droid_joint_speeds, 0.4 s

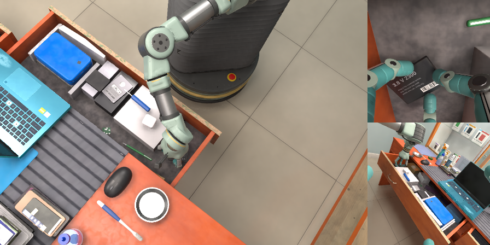R joints 49 34 -6 109 -92 96 -146, 452 -124 401, 2 99 -12, 100 -2 -2, 142, tips 0 -82 147, 71 41 147, -71 41 147. L joints 92 27 116 81 62 76 -144, 318 657 26, 0 0 -100, 96 -29 0, 35, tips 0 14 144, 28 -14 146, -28 -14 146. Torso joints 195. Camera 437 941 1321, -13 -29 -95, -99 14 9

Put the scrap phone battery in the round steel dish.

[0.00, 0.00, 0.00, 0.00, 0.00, 0.00, 0.00, 0.00, 0.000, 0.000, 0.000, 0.000, 0.000, 0.000, 0.000, 0.000, 0.000, 0.33, -0.10, -0.23, 0.18, -0.23, 0.09, -0.09, 0.86, 0.000, 0.000, 0.000, 0.000, 0.000, 0.000, 0.000, 0.000, 0.000, 0.000]
